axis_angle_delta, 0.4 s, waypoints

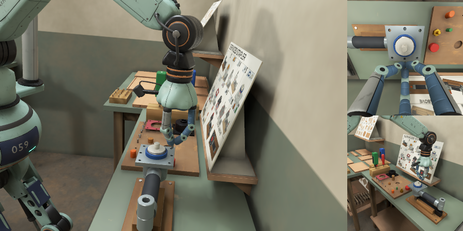R 576 -11 173, -1 0 -100, 22 98 0, 1, tips 0 -8 147, 8 5 146, -8 4 146. Base. Camera 747 -570 466, -28 89 -37, 94 33 8

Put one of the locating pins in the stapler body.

position: 0.1 -0.1 -1.4; rotation: -0.40 -0.91 0.15 0.3; gripper: 0.0; thumb: 0.0 0.6 -0.3; index: -0.8 -0.4 -0.5; middle: 0.8 -0.4 -0.5
base: 0.0 0.0 0.0
